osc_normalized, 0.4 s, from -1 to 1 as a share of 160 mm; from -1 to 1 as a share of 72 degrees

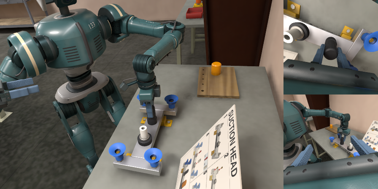R 303 -274 1187, 11 98 -18, 98 -7 20, 110. L 457 55 958, 1 1 -100, -65 76 0, 33. Base. Camera 984 -350 1500, -67 48 -57, 64 75 -13

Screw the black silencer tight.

[0.000, 0.000, 0.000, 0.000, 0.000, 0.000, -1.00, 0.003, 0.001, -0.007, -0.006, 0.002, 0.055, 0.57, 0.000, 0.000, 0.000]
